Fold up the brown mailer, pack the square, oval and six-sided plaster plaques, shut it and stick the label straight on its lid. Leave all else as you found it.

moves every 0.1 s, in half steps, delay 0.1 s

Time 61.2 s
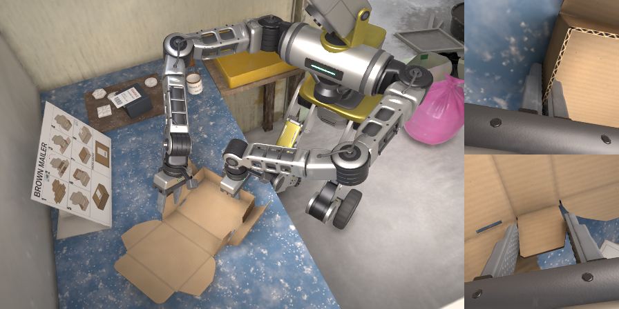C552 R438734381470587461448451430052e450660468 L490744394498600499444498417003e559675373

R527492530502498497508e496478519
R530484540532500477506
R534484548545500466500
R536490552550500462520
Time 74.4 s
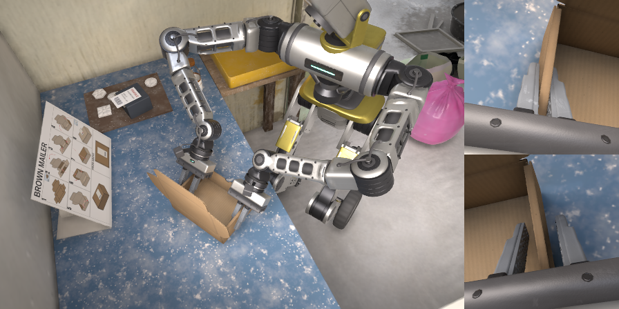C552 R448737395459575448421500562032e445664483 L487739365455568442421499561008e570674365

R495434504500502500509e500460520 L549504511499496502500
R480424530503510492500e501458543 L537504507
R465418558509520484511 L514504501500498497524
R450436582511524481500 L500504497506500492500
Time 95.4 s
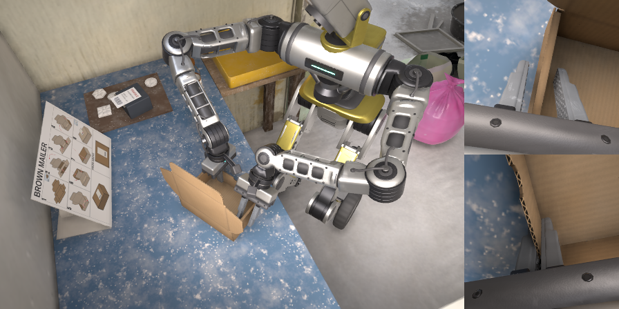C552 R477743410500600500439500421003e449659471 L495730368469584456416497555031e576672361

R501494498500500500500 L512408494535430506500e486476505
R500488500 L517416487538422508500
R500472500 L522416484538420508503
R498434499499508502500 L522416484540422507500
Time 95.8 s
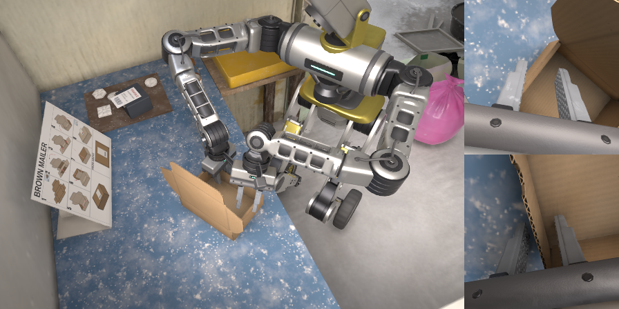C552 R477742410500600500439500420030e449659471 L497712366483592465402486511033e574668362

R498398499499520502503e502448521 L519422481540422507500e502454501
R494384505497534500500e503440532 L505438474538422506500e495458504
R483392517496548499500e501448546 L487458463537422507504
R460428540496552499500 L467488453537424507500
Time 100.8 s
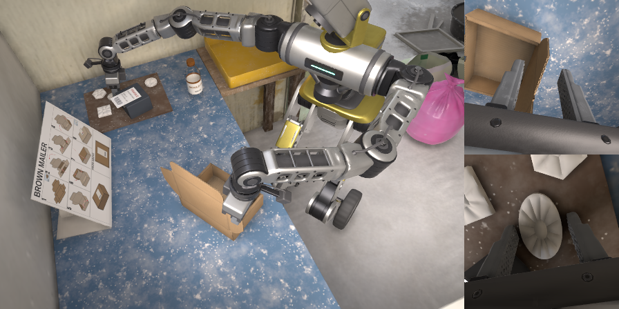C552 R371741512485599495482502598057e449669521 L493694352489599508451502413040e566659367

hold
R500500500500500500482
hold
hold
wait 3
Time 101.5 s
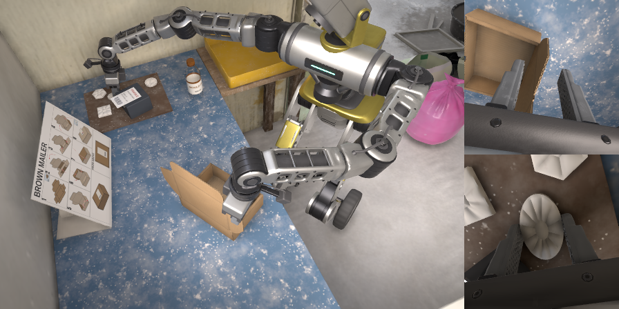C552 R371741512485599495482502598045e449670520 L493694352489599508451502413040e566659367

hold
R500500500500500500493
R500500500500500500504
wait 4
R506464502
R512426504
R514410505
R513412502500498500500
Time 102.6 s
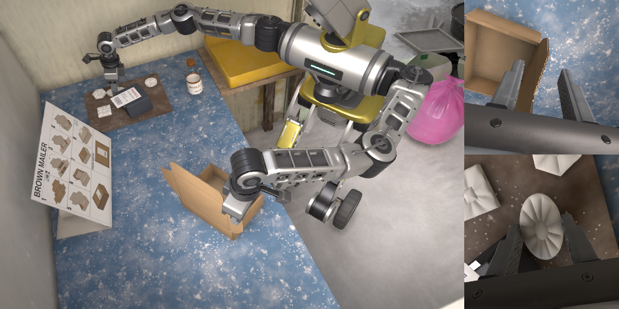C552 R372733512485599495482502598045e450667525 L493694352489599508451502413040e566659367

R519410491500492500500
R529412474500486500500
R550446442500486500500
R570486415501484498500
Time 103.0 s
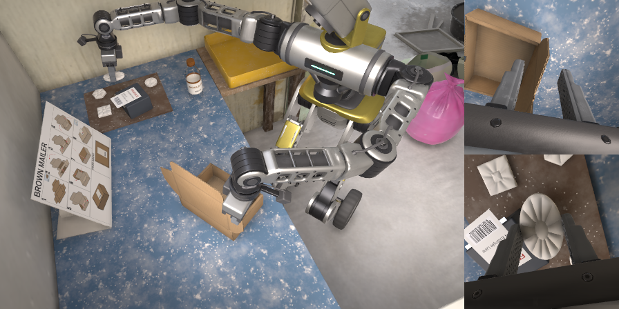C552 R376714510485599494476502597045e454665532 L493694352489599508451502413040e566659367

R578506404501484498500
R580510402498486499500
R580510402498486499500
R580512402500484497500
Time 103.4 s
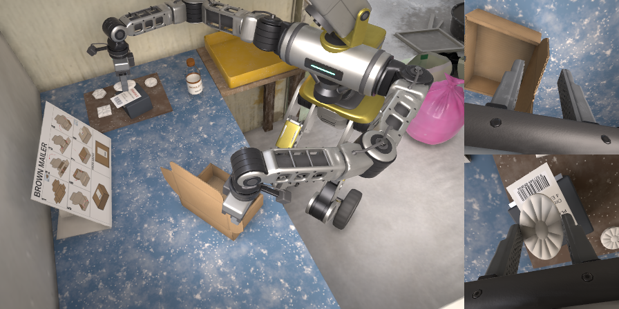C552 R392712490485599493466501594045e457667537 L493694352489599508451502413040e566659367

R580512402500484497500
R578510404498486499500
R578508404498486499500
R577508405500484497500e478478459 Le499500502
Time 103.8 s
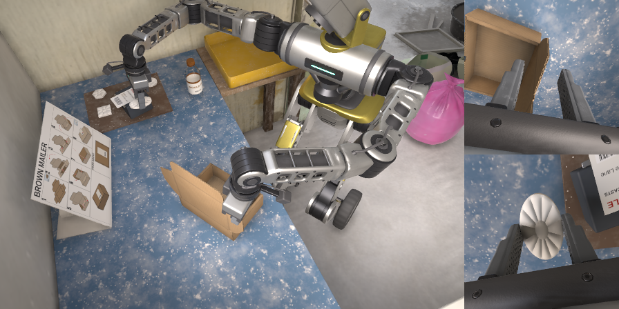C552 R409714469486599492455501589045e455666535 L493694352489599508451502413040e566659367

R577508405498484499500e477470451
R576506407498486499500
R579510407500486497500
R577508405500484500500
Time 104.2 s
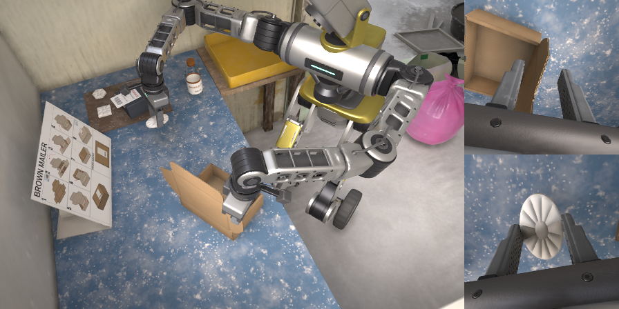C552 R426716448488599490445502584045e450660524 L493694352489599508451502413040e566659367

R576506407499484502500
R576506407498486499500e486476408
R574506406498486499500e491478404
R574506406500486500500e498484399
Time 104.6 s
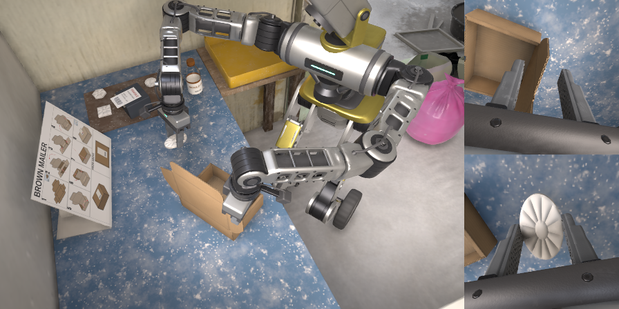C552 R444717428489599489436502577045e446655505 L493694352489599508451502413040e566659367

R577508405500486500500e505486395
R577506405498486499500e515488392
R577506405498484499500e523492395
R576508407500484500500
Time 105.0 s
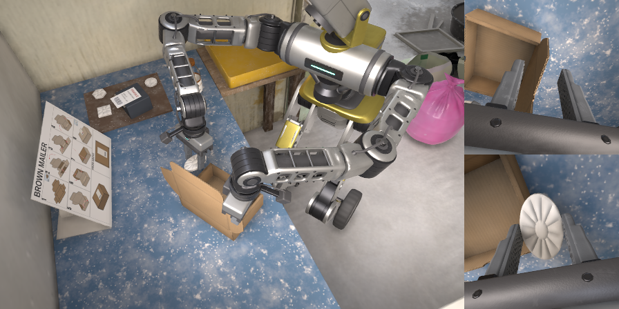C552 R460719407490599488428501570045e447652482 L493694352489599508451502413040e566659367

R571520413500486500500
R560530425497488500500
R534524458
R509508487
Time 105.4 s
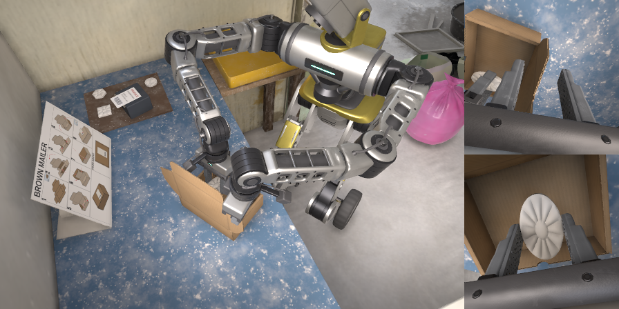C552 R476723388492599487421501562045e454654460 L493694352489599508451502413040e566659367

R500498500
hold
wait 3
R497500500
hold
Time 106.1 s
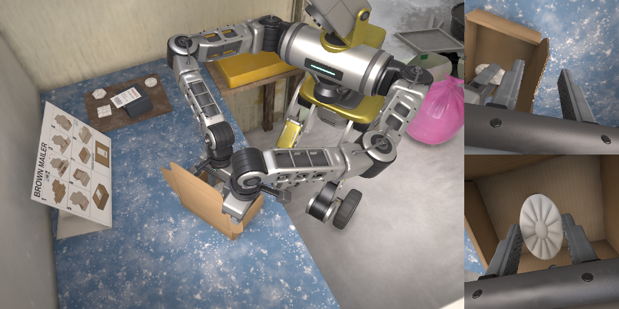C552 R477724386492599486421502561045e455655459 L493694352489599508451502413040e566659367

R499500502
hold
hold
R501532498
R501564498e503524490
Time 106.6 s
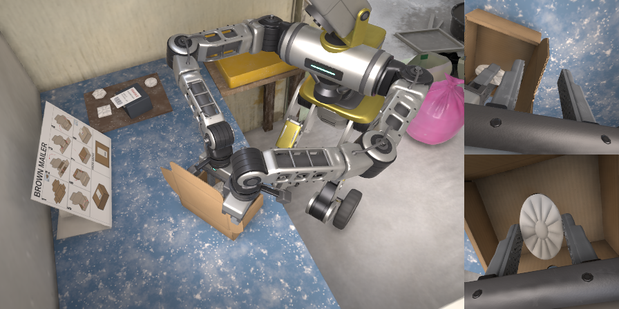C552 R477725386492599486421502561045e455656459 L493694352489599508451502413040e566659367

R502570501
R502556501
R500546500
R500538500
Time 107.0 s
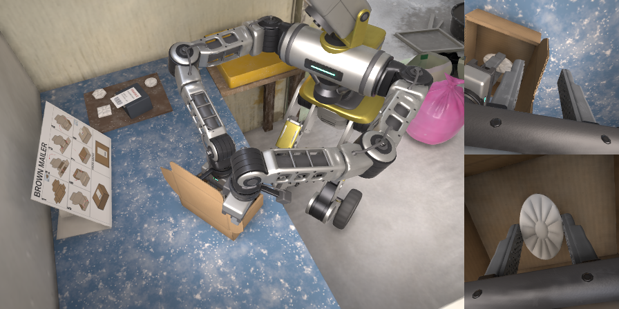C552 R477737386492599486421502561045e455661457 L493694352489599508451502413040e565659367

R500520500
R500506500500500500516
hold
hold
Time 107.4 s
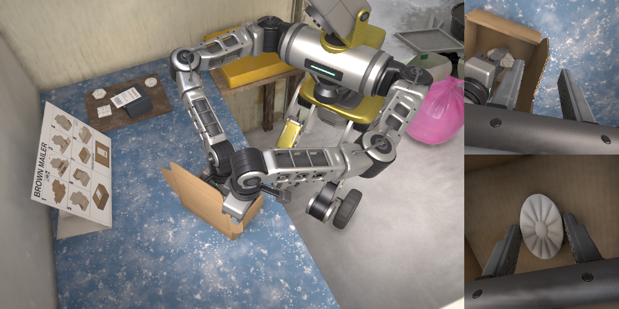C552 R477743386492599486421502561061e456664456 L493694352489599508451502413040e565659367

hold
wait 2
R500448500500502500500
R500398500e498444513
R499378502499506502500e499432519
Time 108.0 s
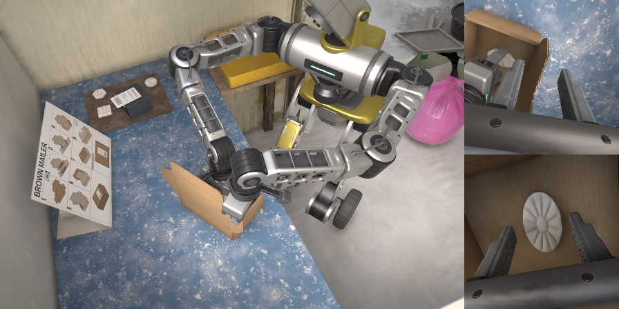C552 R477735386492599486421502562061e455662457 L493694352489599508451502413040e565659367

R491388508499510502503e499442522
R469412529500514503500
R445438554499514504500
R424468576498514503500
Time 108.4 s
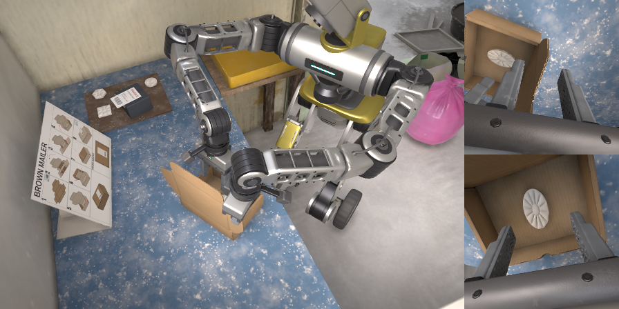C552 R473713391488598486427501568064e454649463 L493694352489599508451502413040e566659367

R412492586499512502500
R410504588500512503500e474508603
R416504584499512504503e483508597
R418502584499512504500e490514594
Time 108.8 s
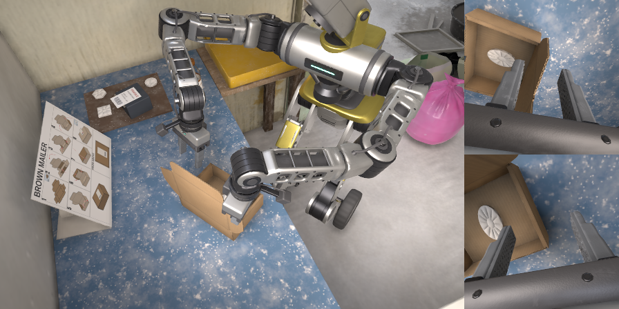C552 R454711409485598486433500575065e447649484 L493694352489599508451502413040e566659367

R416502584499512502500e496520596
R416504584499510502500e502522588
R416502584500510503500
R416502584500512503500
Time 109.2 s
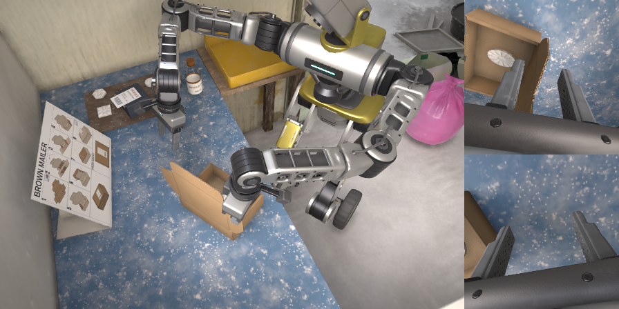C552 R436711428482597486440501580067e446653505 L493694352489599508451502413040e566659367

R416502584499512504503
R416502584499512504500
R417502583500512503500
R417502583500512503500
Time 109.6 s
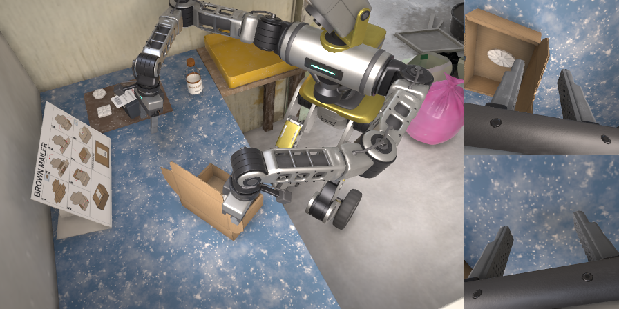C552 R417712447479597487447500585070e449659521 L493694352489599508451502413040e566659367

R416502584498512503500
R416502584498512503500
R416502584499512504503
R416502584499512504500
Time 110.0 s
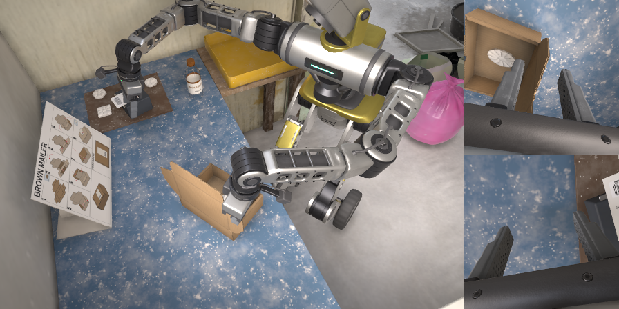C552 R398712465476596488455500589070e453663530 L493694352489599508451502413040e566659367

R416502584499512504500
R413500585499512504500
R416506584498510503500
R428526571498510503500
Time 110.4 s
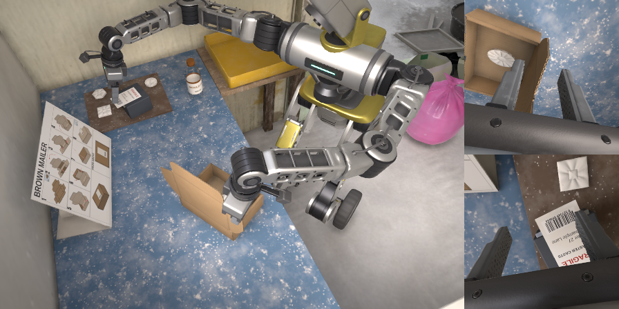C552 R379713484473596489463500593073e454664532 L493694352489599508451502413040e566659367

R445544554500508503503e488494479 Le499500502
R468532526
R488508506
hold
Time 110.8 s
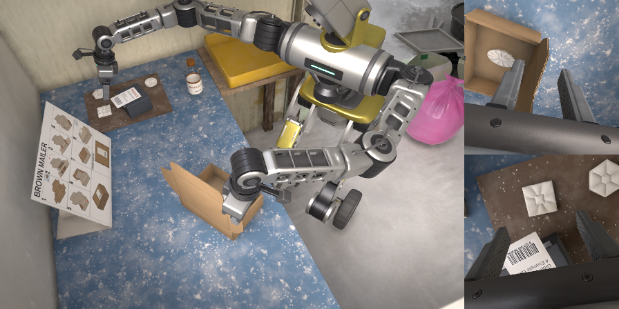C552 R369719494471595490467500594076e452664528 L493694352489599508451502413040e566659367

hold
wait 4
R503502500
hold
hold
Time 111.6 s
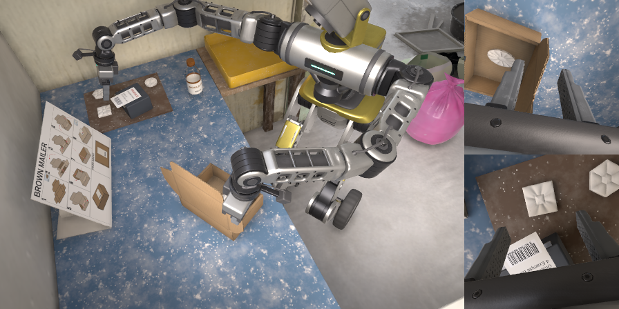C552 R370719494471595490467500594076e452664528 L493694352489599508451502413040e566659367

hold
R489536494
R479570492
R476580492
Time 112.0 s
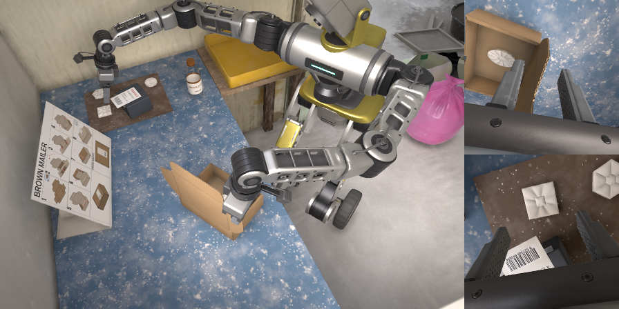C552 R368725493471595490467500594076e451664527 L493694352489599508451502413040e566659367

R478572493
R482556494
R486542495
R492522497
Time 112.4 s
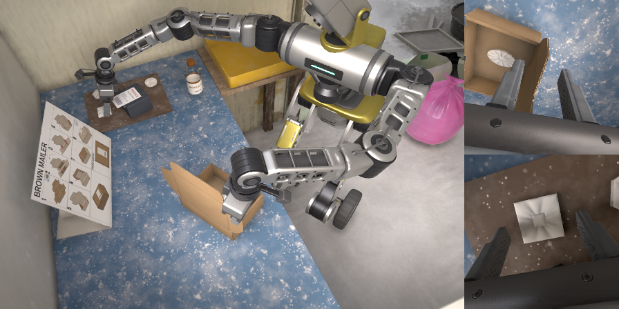C552 R364739492471595490467500594076e447668517 L493694352489599508451502413040e566659367

hold
hold
R500500500500500500467
hold
hold
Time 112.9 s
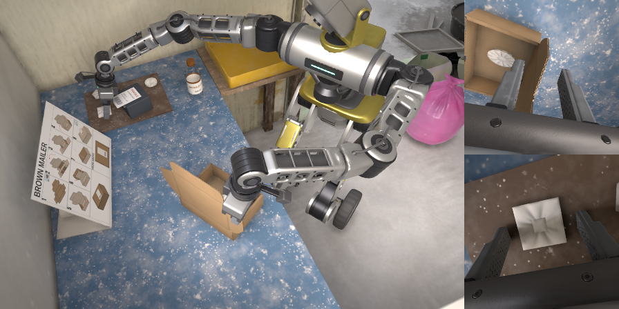C552 R363741492471595490467500594072e447670514 L493694352489599508451502413040e566659367

hold
hold
R500500500500500500493
R500500500500500500504
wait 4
R500462500
R500424500
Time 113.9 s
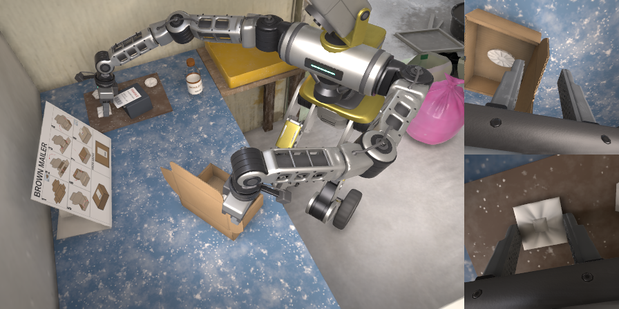C552 R363740492471595490467500594049e447670514 L493694352489599508451502413040e566659367

R502406501500494500500
R506406495500486500500e507466518
R526420475500472500500
R551442451500458500500
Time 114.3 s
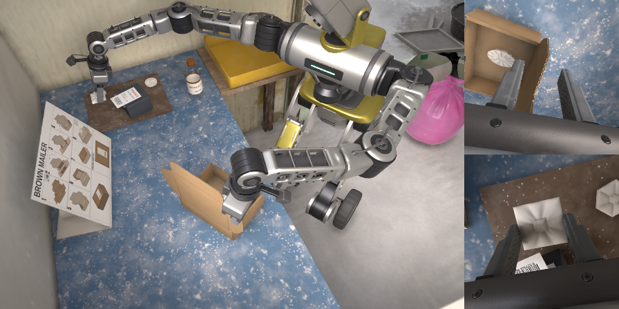C552 R366718489472595486456500590049e449662521 L493694352489599508451502413040e565659367

R573472432500454500500
R589494416498456499500
R594504413498456499500
R593506414500456500500
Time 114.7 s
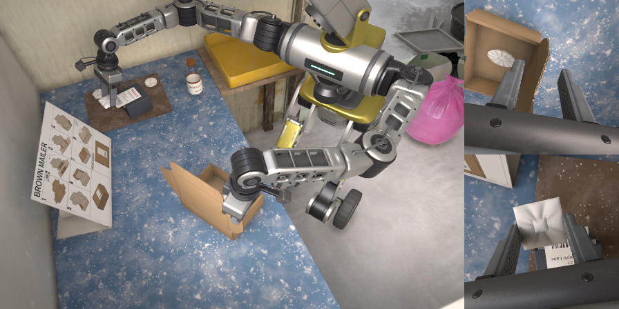C552 R381715475477595479432500573049e452663528 L493694352489599508451502413040e565659367

R593506414501458498500
R593506417500458497500
R593506417498458499500e495492486
R593506417498458499500e491486481
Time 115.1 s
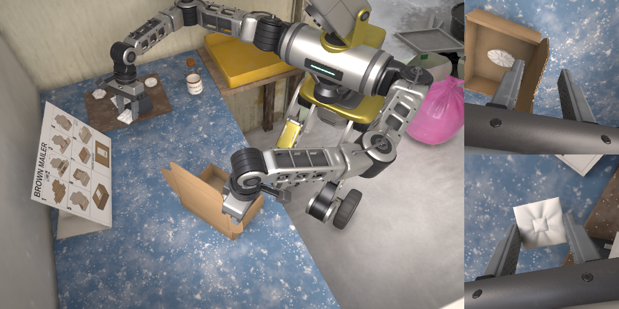C552 R401716456485595473412499547049e453664530 L493694352489599508451502413040e565659367

R592504416498458499500 L500500500
R590506418501458498500
R592506419501458498500
R592504419498458499500
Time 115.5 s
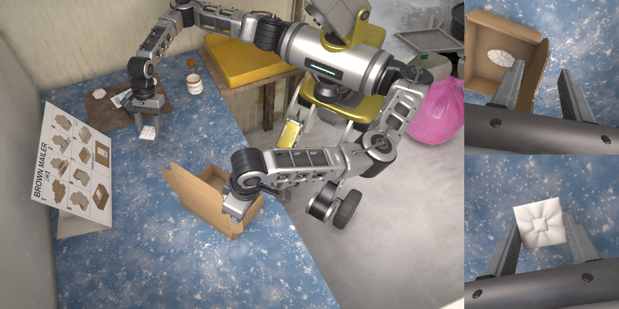C552 R422717438495595470401500517049e450661524 L493694352489599508451502413040e566659367

R592504419498458499500e484480441
R592504419498458499500e485476432
R591502420500458500500e489478424
R591504420500460500500e492482417
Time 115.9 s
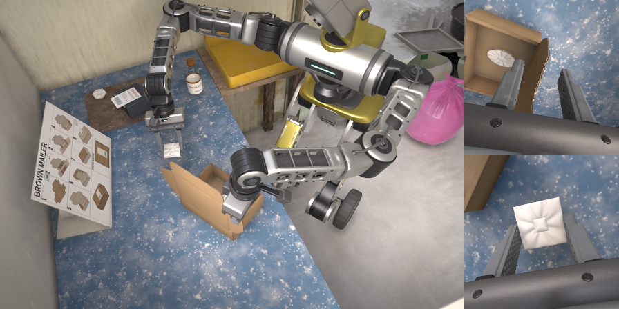C552 R442718420505595470401500485049e446657510 L493694352489599508451502413040e566659367

R591504420500460500500
R591504420498458499500
R591504420498458499500
R591502420500458500500e516494400
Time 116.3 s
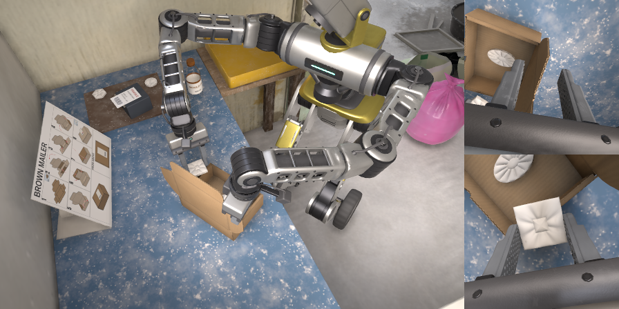C552 R462719403514595473411500454049e445654491 L493694352489599508451502413040e566659367

R593502422500458500500e524498396
R591506420498458499500e531504401
R583520427498462499500
R569528439500468500500
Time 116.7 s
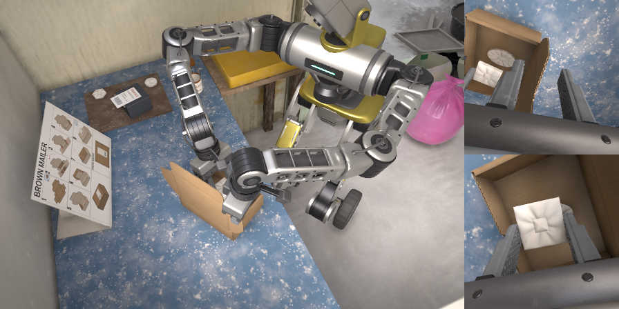C552 R483720385522595479430500428049e451654468 L493694352489599508451502413040e566659367

R541520465499482502500
R514506488497494500500
R500500500498500499500
hold
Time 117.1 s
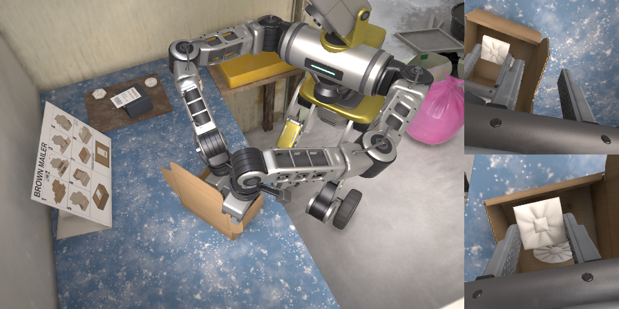C552 R490724379525595481439500421049e456658457 L493694352489599508451502413040e565659367

hold
hold
R497498500
hold
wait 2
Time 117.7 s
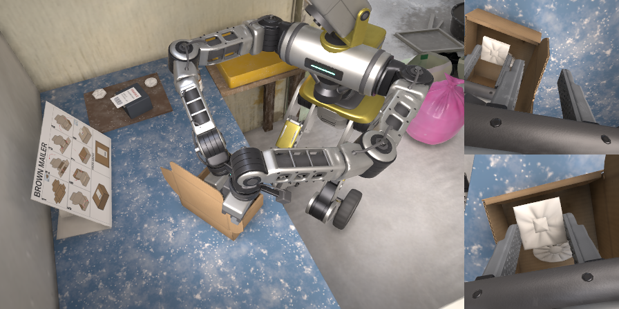C552 R490724379525595481439500421049e456658457 L493694352489599508451502413040e566659367

R500534500
R501566498e504528488
R501570498500498500500
R500556500
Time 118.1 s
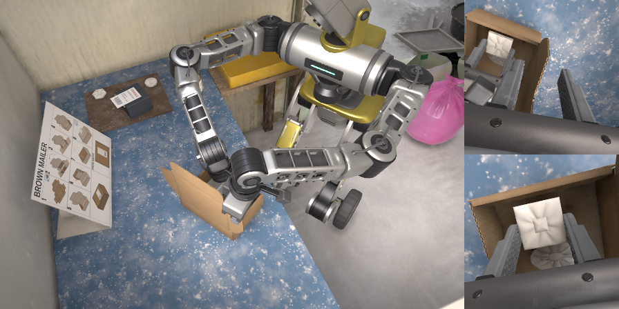C552 R490733379525595481439500421049e456661456 L493694352489599508451502413040e566659367

R499546502
R500536500
R500520500
R500508500500500500516
